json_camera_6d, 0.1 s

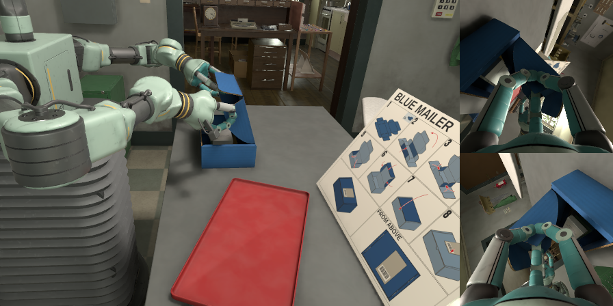R 1 -95 848, 68 7 73, -72 25 65, 2, tips 0 -7 145, 7 0 146, -11 7 148. L -21 -202 1043, 78 58 -22, 62 -74 25, 1, tips 0 6 146, 7 0 145, -10 -8 148. Base. Camera 1308, 4 -88 -47
{"right": {"position": [0.001, -0.095, 0.848], "rotation": [0.136, 0.965, -0.225, -0.717, 0.252, 0.649], "gripper": 0.002, "thumb": [0.000, -0.007, 0.145], "index": [0.007, 0.000, 0.146], "middle": [-0.011, 0.007, 0.148]}, "left": {"position": [-0.021, -0.202, 1.043], "rotation": [0.018, 0.335, 0.942, 0.622, -0.741, 0.252], "gripper": 0.001, "thumb": [0.000, 0.006, 0.146], "index": [0.007, 0.000, 0.145], "middle": [-0.010, -0.008, 0.148]}, "base": [0.000, 0.000, 0.000]}

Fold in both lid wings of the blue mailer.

{"right": {"position": [-0.016, -0.083, 0.860], "rotation": [0.186, 0.965, -0.182, -0.717, 0.260, 0.647], "gripper": 0.025, "thumb": [0.000, 0.014, 0.132], "index": [-0.022, -0.013, 0.123], "middle": [0.019, -0.011, 0.124]}, "left": {"position": [-0.037, -0.183, 1.045], "rotation": [0.070, 0.371, 0.926, 0.624, -0.740, 0.249], "gripper": 0.025, "thumb": [0.000, -0.017, 0.131], "index": [-0.020, 0.012, 0.123], "middle": [0.019, 0.012, 0.123]}, "base": [0.000, 0.000, 0.000]}
